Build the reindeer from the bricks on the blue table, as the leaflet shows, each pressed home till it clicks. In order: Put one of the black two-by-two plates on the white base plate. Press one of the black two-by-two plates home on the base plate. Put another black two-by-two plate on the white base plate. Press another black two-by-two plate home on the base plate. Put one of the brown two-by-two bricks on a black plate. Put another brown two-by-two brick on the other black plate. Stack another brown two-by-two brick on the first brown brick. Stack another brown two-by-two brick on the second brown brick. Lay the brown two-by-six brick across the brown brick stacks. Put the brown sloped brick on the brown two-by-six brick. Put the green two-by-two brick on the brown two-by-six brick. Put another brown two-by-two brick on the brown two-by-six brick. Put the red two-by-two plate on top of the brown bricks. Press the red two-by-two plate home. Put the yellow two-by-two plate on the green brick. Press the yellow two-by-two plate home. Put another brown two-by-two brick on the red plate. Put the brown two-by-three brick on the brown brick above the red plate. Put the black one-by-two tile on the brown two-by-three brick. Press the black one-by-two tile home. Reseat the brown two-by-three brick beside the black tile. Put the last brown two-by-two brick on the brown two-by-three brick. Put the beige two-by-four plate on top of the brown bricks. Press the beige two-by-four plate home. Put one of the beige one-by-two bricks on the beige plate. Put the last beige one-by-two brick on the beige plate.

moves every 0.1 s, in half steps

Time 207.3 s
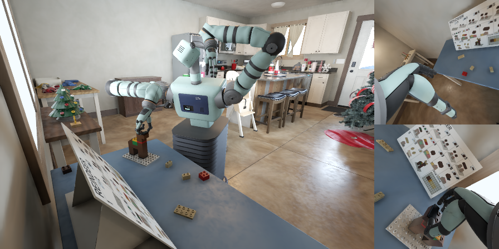C520 R451579435499600500449500414023t513515591i514564592m505537561e400536495 L525515455500600500484500599080t513510603i518411604m503410605e589484451

R502486500t500506498i500494498m500500501
R502490500500502500500t500501499i500498499m500500501
Rt501505499i501495499m500500499
R502496502t501499501i500502501m500500501
Rt500499501
Rt500502501i500496501m500500501
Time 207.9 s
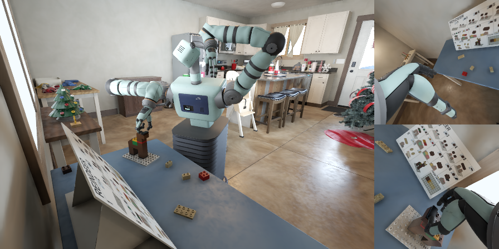C520 R452578435499600500448500415019t514518591i514561591m505537563e400535495 L525515455500600500484500599080t513510603i518411604m503410605e589484451

Rt500504500i500496500
Rt500505500i500495500
Rt501504500i501495500
hold
Ri500496500
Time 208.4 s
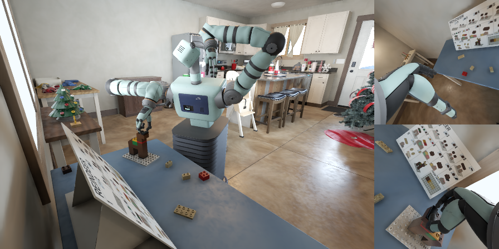C520 R452578435499600500448500414009t515524591i515553591m505537563e400535495 L525515455500600500484500599080t513510603i518411604m503410605e589484451

Rt500502500i500498500
Rt500503500
Rt500500499i501498499
Rt500504497i501494497m500500498
R500500502t500499500i500499500m500500499
R500504502t500503499i500498499m500500499
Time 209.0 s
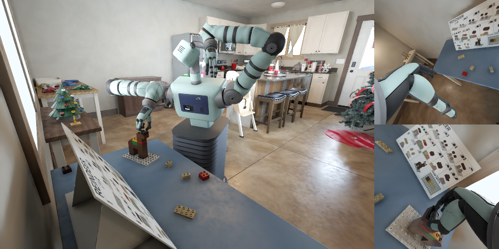C520 R452578435499600500448500414003t515527589i516549590m505537561e400535495 L525515455500600500484500599080t513510603i518411604m503410605e589484451

R502508502t500500501i499503502m500500501
R502512502
R500514502
R500514502i500503501
Rt499498502i499504502
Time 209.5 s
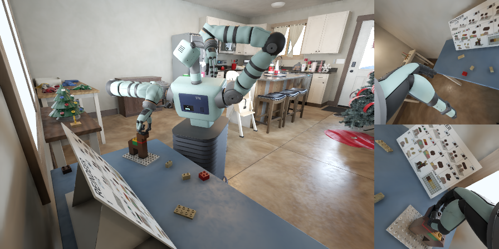C520 R452580435499600499448499414003t515528589i515550590m505536562e400536495 L525515455500600500484500599080t513510603i518411604m503410605e589484451

hold
R498506502i499504503
R498496502
R498482502t499491504i498509503
R500464502t499491503i498509502
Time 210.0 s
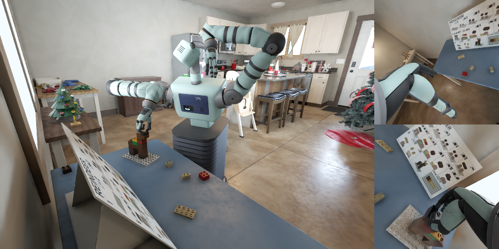C520 R452579435499600500448500414005t514527591i515553592m505537562e400535495 L525515454500600500484500599080t513510603i518411604m503410605e589484451

R502462504t500496500i500504500
R502478504t500500498i500499499
Rt500502498
Ri500498499
hold
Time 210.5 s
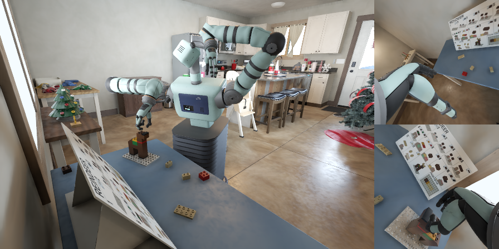C520 R452574435499600500448500414013t514522591i514557592m505537562e400532495 L525515455500600500484500599080t513510603i518411604m503410605e589484451

hold
hold
R500496504
hold
R500498502
hold
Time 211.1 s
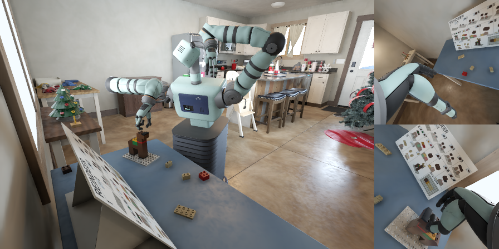C520 R451574435499600500448500414012t514522591i514557592m505537562e400532495 L525515455500600500484500599080t513510603i518411604m503410605e589484451

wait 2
Rt501498504i500503505m500500504
Rt501490511i500513512m499504519
Rt501477513i503524513m499523536
Rt500474509i504524507m500544537
Rt499478503i505517501m501544523
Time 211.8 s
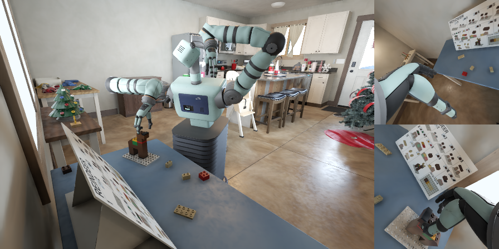C520 R451574435499600500448500414054t515502604i516581606m504556599e400532495 L525515455500600500484500599080t513510603i518411604m503410605e589484451

Rt498488499i504508499m501532507
Rt498494499i502504499m501516500
hold
R500494502t499506501i500497501m500498500
R494478506t500505501i500495501m500496500
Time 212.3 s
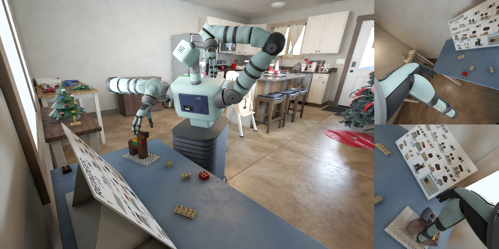C520 R451574435499600500448500414081t513490603i520589604m505589606e400532495 L525515455500600500484500599080t513510603i518411604m503410605e589484451

R486466511t500506501m500496500e489496516
R477484517t500506500i500495500m500496500e481508523
R471506521i501496500m500496500
R481508513t500504500i501496500m500496500
R494502506t500505500i500496500m500496500
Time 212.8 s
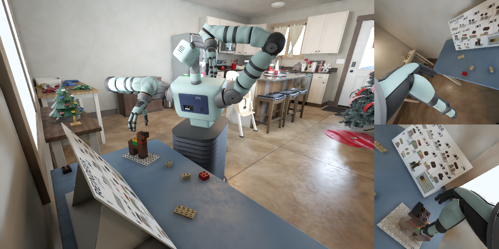C520 R446571439500600500448500415069t513500604i520581605m505582606e396532501 L525515455500600500484500599080t513510603i518411604m503410605e589484451

Rt500505500i500496500m500496500
Rt500505500i500496500m500496500
Rt500505500i500496500m500495500
Rt500505500i500496500m500495500
Rt500504500i500496500m500495500
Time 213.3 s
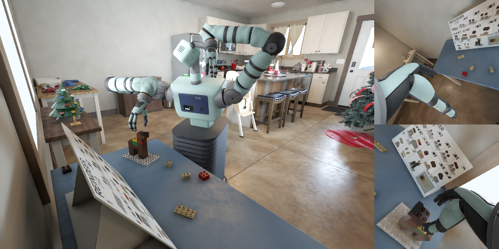C520 R446572439499600500448500414054t513507605i520574605m505575606e396532501 L525515455500600500484500599080t513510603i518411604m503410605e589484451

Rt500504500i500496500m500495500
R502500502t500504500i500495500m500495500
R502510502t500504500i500495500m500495500
R502520502500498498500t500504500i500495500m500495500
R500520502t500504500i500495500m500495500
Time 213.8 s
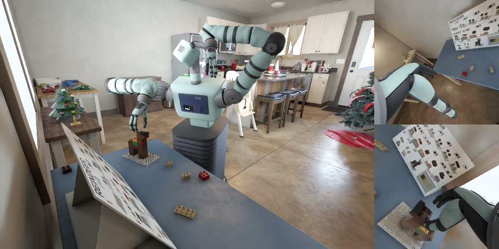C520 R446574439500600500449500414042t513513605i520567605m505567606e396534501 L525515455500600500484500599080t513510603i518411604m503410605e589484451

R500514502500500500500t500504500i500495500m500494500
R500510502t500504500i500495500m500494500
R502508502t500504500i500494500m500494500
R502508502t500504500i500494500m500494500
R500506502t500504500i500494500m500494500
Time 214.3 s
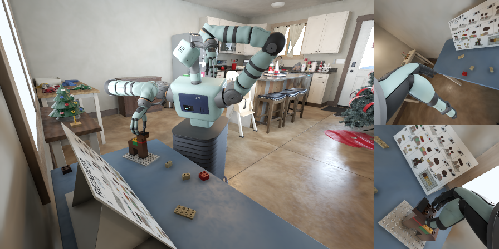C520 R446578439500600500449500414028t513518605i520559606m505559606e395536501 L525515455500600500484500599080t513510603i518411604m503410605e589484451

R498508502t500502499i500498499m500498499
R498508504t501512497i499495498m500495497
R500506504t502522494i499491497m500491496
Rt502526492i499489497m500489496
R500502502
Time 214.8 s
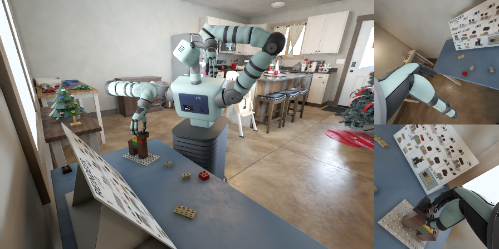C520 R445579439500600500449500414026t513519604i520557605m506557605e395537501 L525515455500600500484500599080t513510603i518411604m503410605e589484451

R500496502i498489497
R500484502
R500468502t501515497i499493499m499493498
R502446502t500502500i500499500m500498500
R502444502t501500500i501499500m500499500
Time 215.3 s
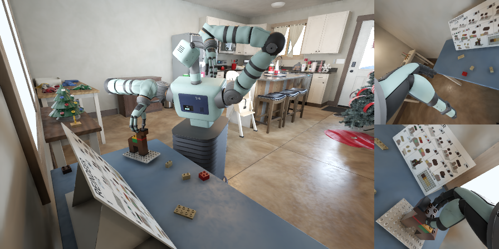C520 R445573439500600500449500414028t512518604i520558605m506558606e395533502 L525515454500600500484500599080t513510603i518411604m503410605e589484451

R502466502m500499499
Rt500502499
hold
hold
Rt500501500i499501500m500501500
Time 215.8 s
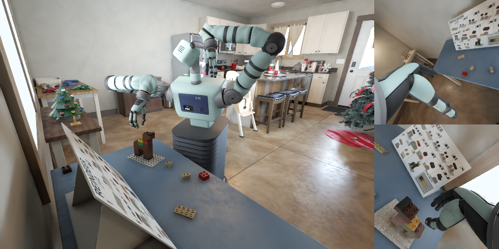C520 R445570439500600500449500414026t513519604i521557605m506558605e396531502 L525515454500600500484500599080t513510603i518411604m503410605e589484451

Rt500499501i499503500m500503501
R488502497500502500500t500493501i499509500m500509501
R468512489500504500500
R447520480500506500500
R427528473500508500500
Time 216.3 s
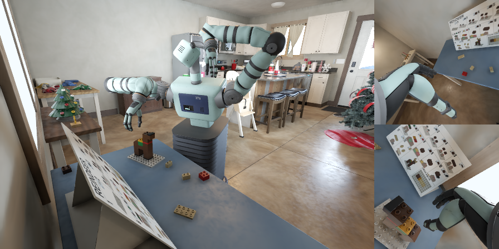C520 R438572436500600500446500416040t513513605i520566605m506566606e394534505 L525515455500600500484500599080t513510603i518411604m503410605e589484451

R419532471500508500500
R415534468498508502500
R415534468498508502500
R415534468500510502500
R415532466500510502500
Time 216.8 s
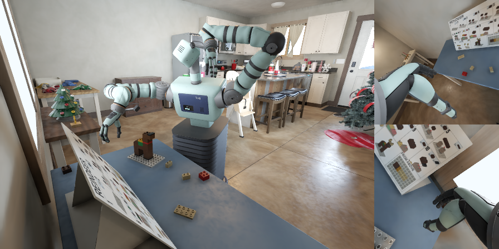C520 R415582427500600501440501420042t513512605i520566605m506567606e390543510 L525515455500600500484500599080t513510603i518411604m503410605e589484451

R415532466498508500500
R415534468498508500500
R415534468498510502500
R417532466498510502500
R417532466498510502500
